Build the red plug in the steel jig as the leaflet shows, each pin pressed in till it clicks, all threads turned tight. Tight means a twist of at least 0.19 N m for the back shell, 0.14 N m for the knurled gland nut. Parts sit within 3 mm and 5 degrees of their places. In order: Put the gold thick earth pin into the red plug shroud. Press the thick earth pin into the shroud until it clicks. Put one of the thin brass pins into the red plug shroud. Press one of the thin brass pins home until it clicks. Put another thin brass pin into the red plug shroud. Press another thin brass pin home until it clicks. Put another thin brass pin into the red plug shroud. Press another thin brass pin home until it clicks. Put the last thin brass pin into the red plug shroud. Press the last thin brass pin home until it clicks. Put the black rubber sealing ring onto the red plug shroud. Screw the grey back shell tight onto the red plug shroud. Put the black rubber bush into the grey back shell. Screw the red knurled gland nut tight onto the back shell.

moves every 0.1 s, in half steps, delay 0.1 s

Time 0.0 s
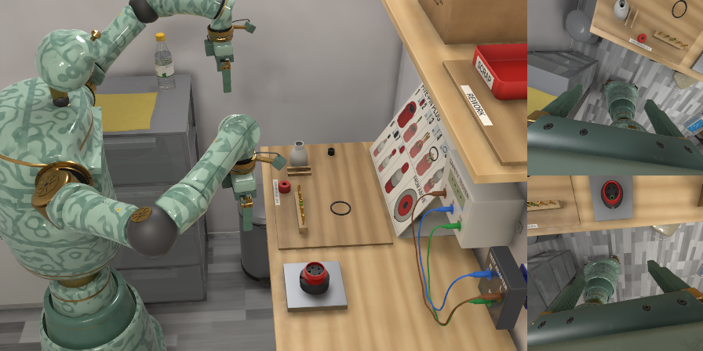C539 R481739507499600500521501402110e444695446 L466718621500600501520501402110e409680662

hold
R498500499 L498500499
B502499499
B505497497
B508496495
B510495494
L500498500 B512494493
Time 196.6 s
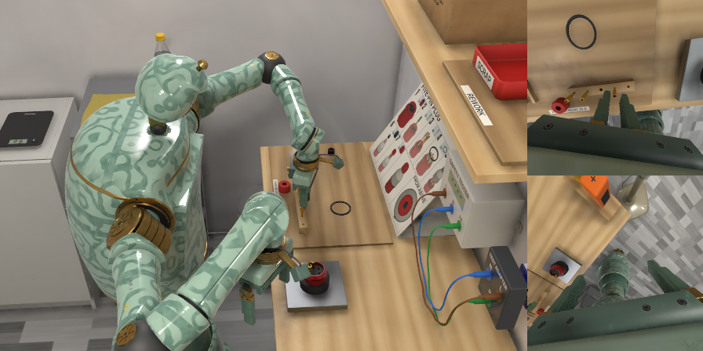C539 R496733437500600500446500416110e449702388 L522786568500600500470500404018e498716635

L501488476500488500496
L501478449500474500500
L503478428500468500500
L503482414500468500500
L504486408500470500500
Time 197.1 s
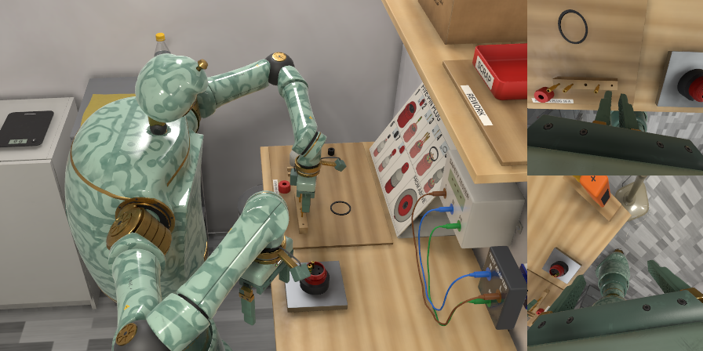C539 R496733437500600500446500416110e449702388 L523782554500600500492500400014e507711622

L503488407500470500500
L504488405500470500500
L504490405498470499500
L504494405498470499500e521494412
L504496410498468499500e515498413
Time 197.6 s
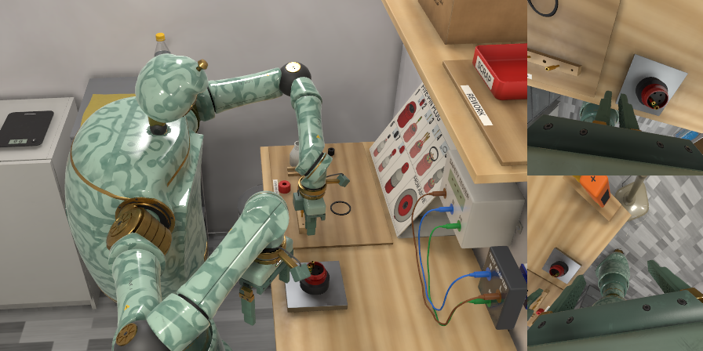C539 R496733437500600500446500416110e449702388 L524779528500600501520501402014e515707597

L504504421498470499500
L502512438498472499500
L502520465500482500500
L501526489
L500526500
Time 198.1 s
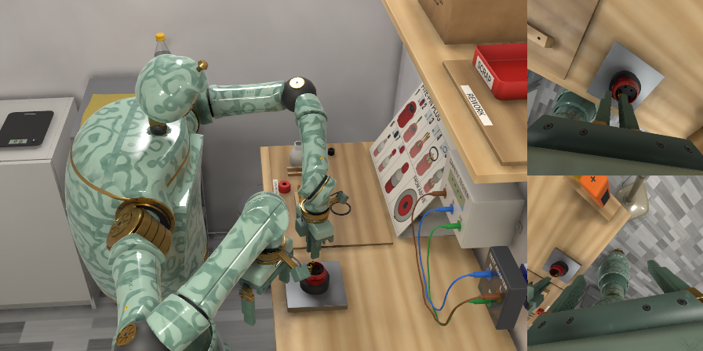C539 R496733437500600500446500416110e449702388 L525783515499600501539501408014e517708583

L499524502
L499522502
L499522502
L499524502500500500500
hold
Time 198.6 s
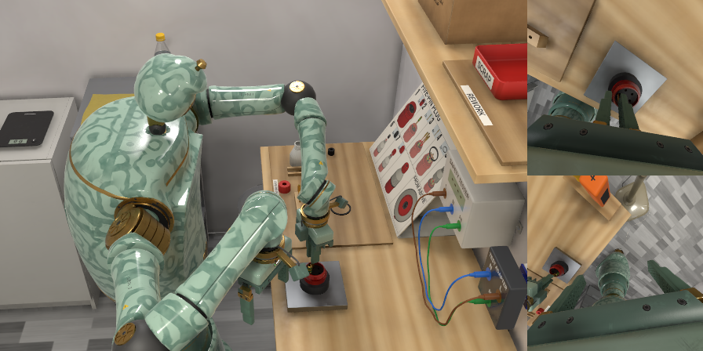C539 R495733437500600500446500416110e449702388 L525786515500600499539499408013e517710584

hold
hold
L499504502
L499486506504502502500
L498476526502514501500
L495472549500526500500
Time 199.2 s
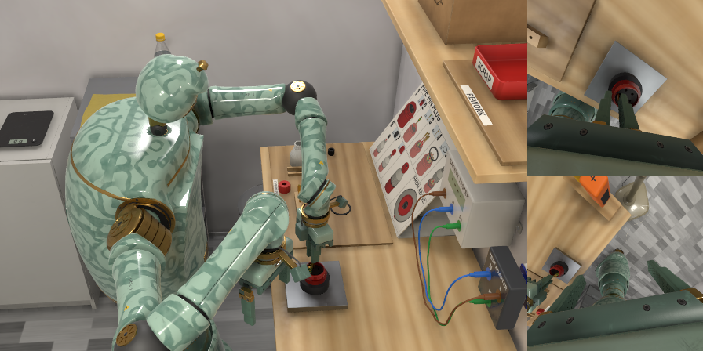C539 R496733437500600501446500416110e449703388 L525784515500600500537500407014e517709586

L494480573500530500500
L495490589500530500504
L495496594500530500500
L494498596502532501500
L494498596502532501500
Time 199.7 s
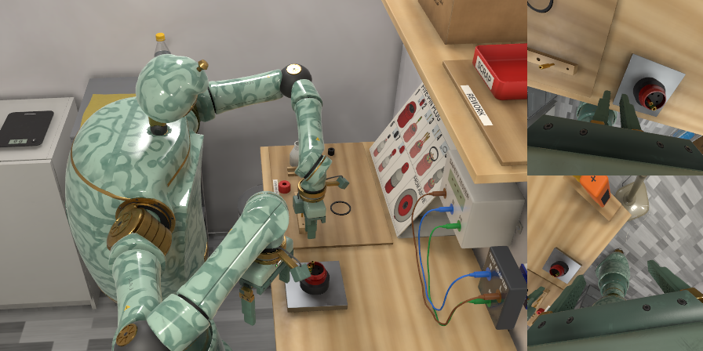C539 R496733437500600501446500416110e449703388 L523781537500600499510499401018e513708609

L494500596502532501500e462518591
L496502597500530500500
L496504592500530500500
L495512580502532501500
L496518561502530501500
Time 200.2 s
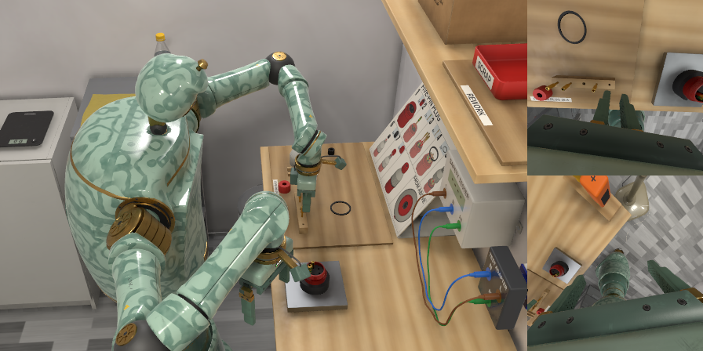C539 R496733437500600501446500416110e449702388 L522781562500600499481499402018e501713632

L498520535
L500518513500506500500
L500512500
L499506497
hold
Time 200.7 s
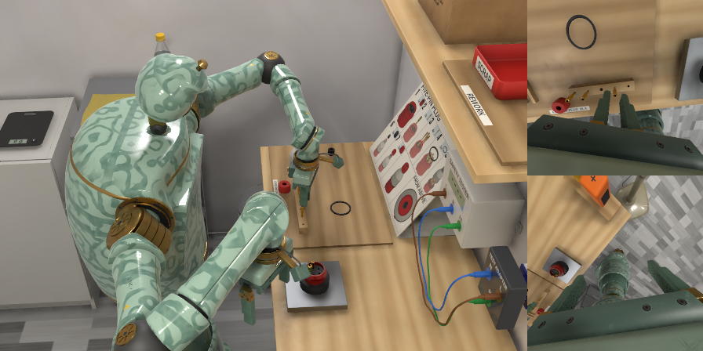C539 R496733437500600500446500416110e449702388 L522786568500600500470499405018e498716635

hold
hold
L500488478500486500496
L502478452500474500500
L503478428502468501500
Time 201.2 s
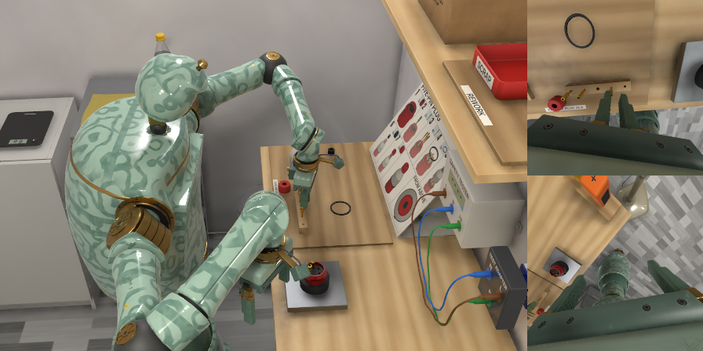C539 R496733437500600500446500416110e449702388 L522784563500600500479500402014e501714631

L504482412502468501500
L504486408500470500500
L503488407498470499500
L503490407500470500500
L503490407500470500500
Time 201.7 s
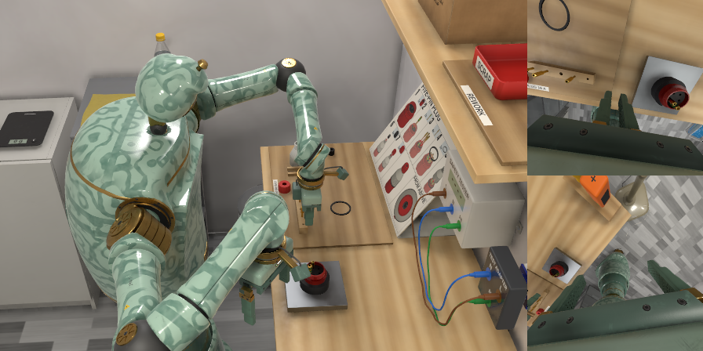C539 R496733437500600500446500416110e449702388 L523780538499600501509501400014e513708608

L504492405498470499500
L504496408498470499500
L504504421498468499500
L502512438499470497500
L501520467498482499500
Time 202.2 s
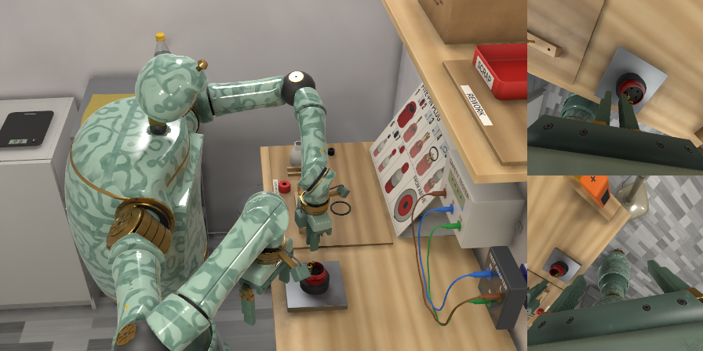C539 R496733437500600500446500416110e449702388 L524780516500600500537501407014e516706585

L501526489
L500526500
L499524502
L499522502
L499522502
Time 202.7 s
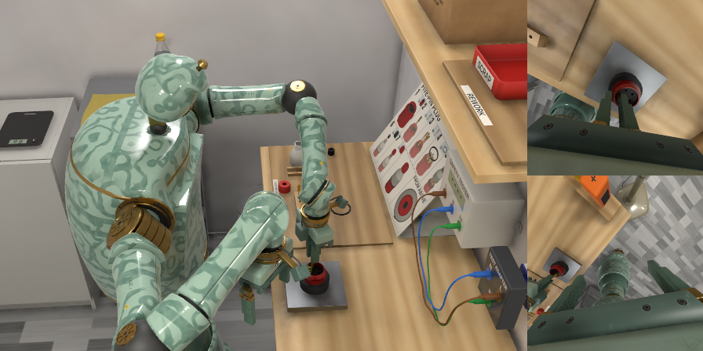C539 R495733437500600500446500416110e449702388 L525786515500600499539499408014e517710584

L499524502
hold
L499524502504500502500
hold
L499520502
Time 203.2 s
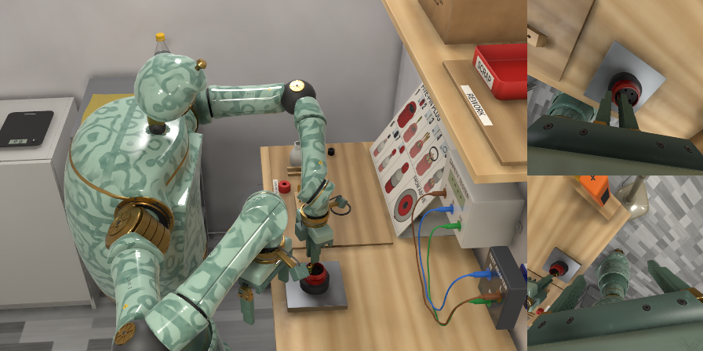C539 R495733437500600500446500416110e449702388 L525786515500600499539499408013e517710584

L499504502
L499486506502504501500e500496504
L498476526502514501500e499492524
L497472550500524500500e496488552
L494480573501530498500e492494572
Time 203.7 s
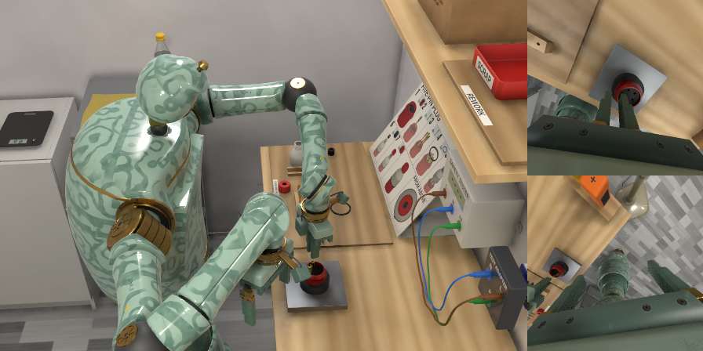C539 R496733437500600501446500416110e449702388 L524782520500600500530500405014e516708590

L496490588500532500504
L496496592502530501500
L495498594502530501500
L495498594500532500500
L495500594500532500500
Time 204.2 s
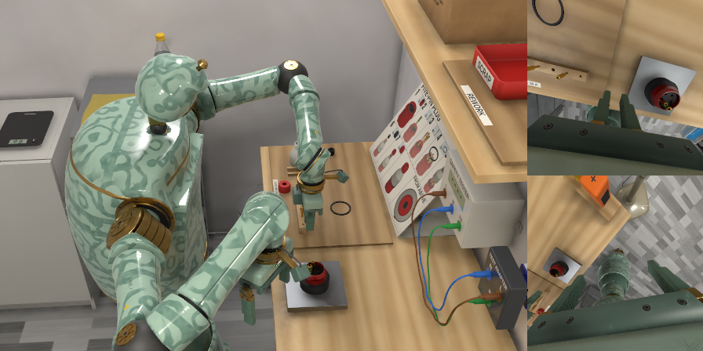C539 R496733437500600501446500416110e449702388 L523780544500600500501500400018e511710614

L495502594502530501500
L494504591502530501500
L495512580500530500500
L495518563500528500500
L498520535502518501500
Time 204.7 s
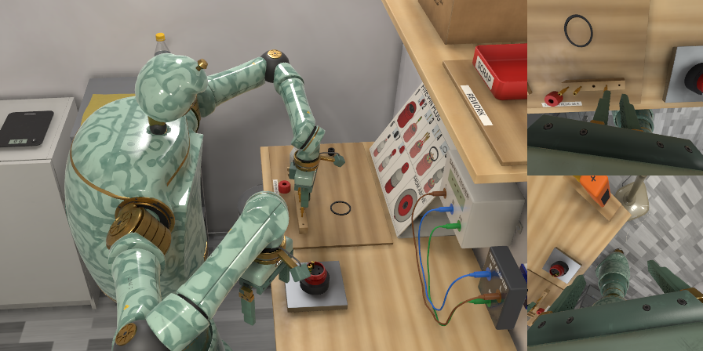C539 R495733437500600501446500416110e449702388 L522783566500600499473499404018e499714634

L499518511
L500512500
L500506500
L500502500500500500500
L498500499
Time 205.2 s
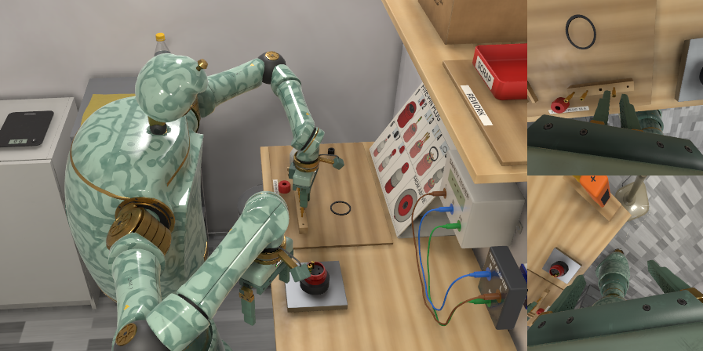C539 R496733437500600500446500416110e449702388 L522786568500600500470500404018e499716634

L498500499
hold
L499498497500498500496
L500488478500488500500
L501478454500476500500
L502478429500470500500
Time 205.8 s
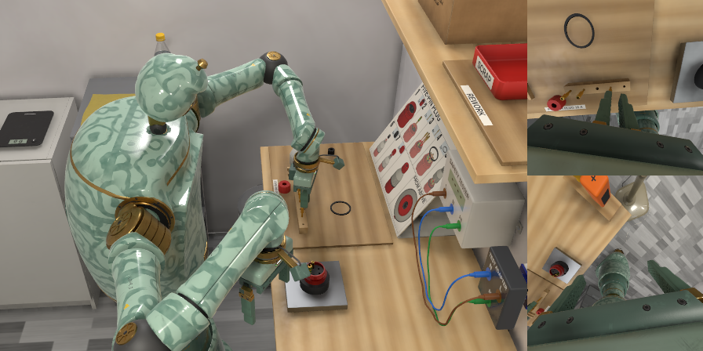C539 R496733437500600500446500416110e449702388 L522784563500600500479500402014e502714630

L504482412500468500500
L504486408500468500500
L503488407500470500500
L504490408500470500500
L505490406498470499500
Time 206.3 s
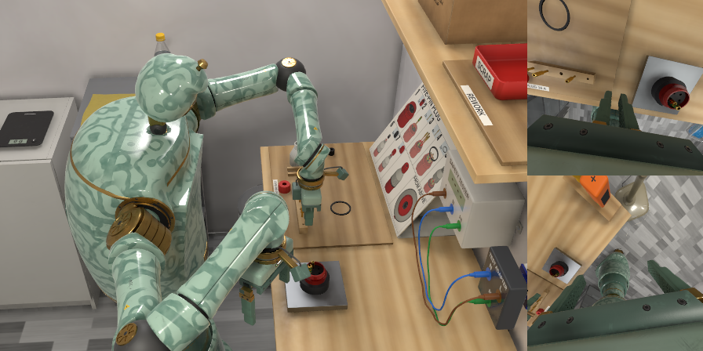C539 R496733437500600500446500416110e449702388 L523780538499600501509501400014e513708607

L503492407498470499500
L502496409498468499500e515496413
L504504421500470500500e510504424
L504512439500472500500
L502520465499482497500
